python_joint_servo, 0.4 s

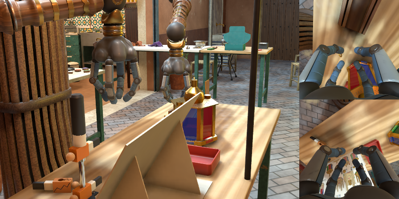R joints 72 62 -101 128 61 -98 40, 504 -277 237, 0 0 -100, 96 29 0, 40, tips 0 -30 179, 30 0 179, 0 30 179, -30 0 179. L joints 53 78 -124 119 60 -67 -41, 508 211 121, 2 -2 -100, 43 90 -1, 52, tips 0 36 179, 36 0 178, 0 -36 179, -36 0 179. Torso joints 520. Base. Camera 1033 -1124 474, -43 87 -24, 90 44 -2
right.servo_j([1.256, 1.078, -1.769, 2.226, 1.060, -1.716, 0.690])
right.gripper.move(0.040)
right.move_thumb(0.000, -0.030, 0.179)
right.move_index(0.030, 0.000, 0.179)
right.move_middle(0.000, 0.030, 0.179)
right.move_ring(-0.030, 0.000, 0.179)
left.servo_j([0.933, 1.354, -2.164, 2.069, 1.048, -1.163, -0.710])
left.gripper.move(0.052)
left.move_thumb(0.000, 0.036, 0.179)
left.move_index(0.036, 0.000, 0.178)
left.move_middle(0.000, -0.036, 0.179)
left.move_ring(-0.036, 0.000, 0.179)
torso.move(0.520)
base.move(0.000, 0.000, 0.000)

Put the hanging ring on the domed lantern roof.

right.servo_j([1.254, 1.078, -1.769, 2.224, 1.060, -1.718, 0.691])
right.move_ring(-0.029, 0.000, 0.179)
left.servo_j([0.914, 1.181, -2.150, 2.052, 0.932, -1.290, -0.257])
